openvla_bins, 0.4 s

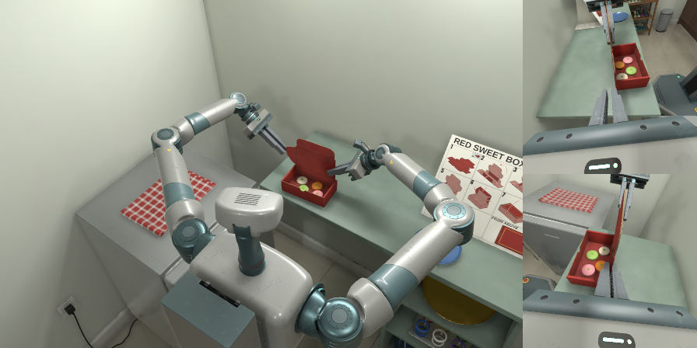R 261 -9 1726, -59 20 78, 52 -64 56, 4. L 86 -96 1836, 71 70 11, -53 63 -56, 10. Base. Camera 1316, -9 -71 -70

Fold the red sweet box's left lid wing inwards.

128 128 128 128 128 128 2 130 137 119 128 129 128 60 128 128 128
